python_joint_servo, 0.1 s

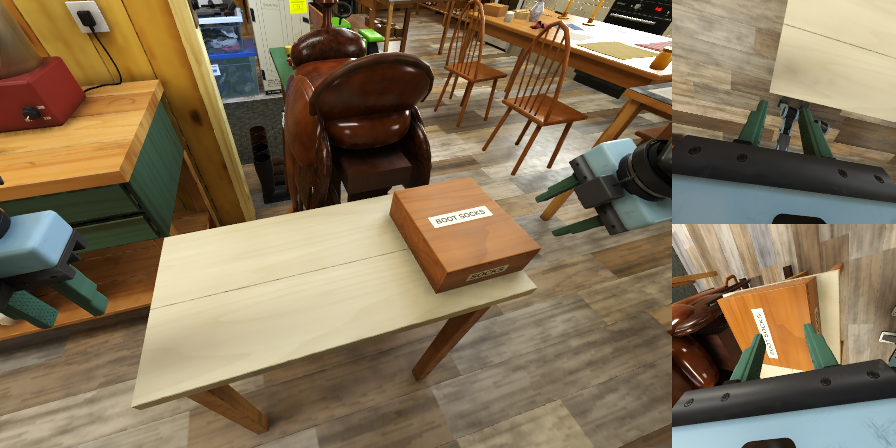R joints 114 78 -75 120 81 -77 -61, 500 -376 181, 42 9 -91, -88 -20 -42, 50. L joints 142 69 -95 135 -74 96 80, 359 286 204, 0 0 -100, 24 -97 0, 40. Torso joints 370. Base. Head -3 47. Camera 207 -4 491, 68 -4 -73, -5 -100 0
right.servo_j([1.988, 1.367, -1.301, 2.089, 1.420, -1.348, -1.057])
right.gripper.move(0.050)
left.servo_j([2.474, 1.205, -1.658, 2.348, -1.285, 1.670, 1.392])
left.gripper.move(0.040)
torso.move(0.370)
base.move(0.000, 0.000, 0.000)
head.move(-0.053, 0.821)

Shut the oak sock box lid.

finish()
